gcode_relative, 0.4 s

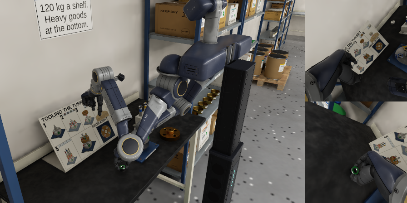R 290 296 45, 0 0 -100, 67 74 0, 13, tips 15 26 124, 16 65 126, 7 44 69, -10 41 61, -21 39 56. L 405 332 341, 0 0 -100, -97 26 0, 24, tips 15 -19 125, 15 -74 125, 6 -43 74, -10 -40 66, -21 -39 60. Base. Camera -391 1029 892, 51 -74 -44, -81 -58 2

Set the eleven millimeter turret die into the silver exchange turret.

T1 G91 G1 X-24.8 Y-68.6 Z43.6 A0.0 B-0.2 C-14.3 S0.1
T1 M100 (middle) 0.1 0.1 -4.2
T1 M100 (ring) 0.1 0.4 -2.8
T1 M100 (little) -0.6 1.1 -2.3
T2 G91 G1 X-0.1 Y-0.3 Z0.1
